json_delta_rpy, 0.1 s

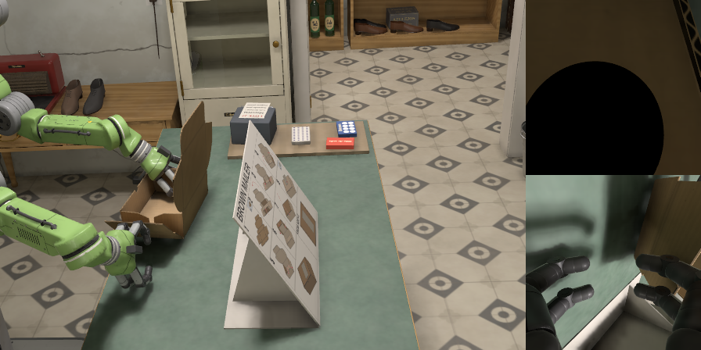R 529 -248 53, 22 74 -64, -8 66 74, 46, tips 18 -31 131, 18 31 131, -18 31 131, -18 -30 130. L 581 113 18, 73 2 -68, 1 100 3, 8, tips 19 13 131, 18 -11 129, -18 -10 129, -18 13 130. Base. Camera 928 -1497 949, -8 87 -49, 100 6 -6

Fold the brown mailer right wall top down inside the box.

{"right": {"position": {"x": -0.2, "y": 0.3, "z": 0.2}}, "left": {"grip": 0.04}}
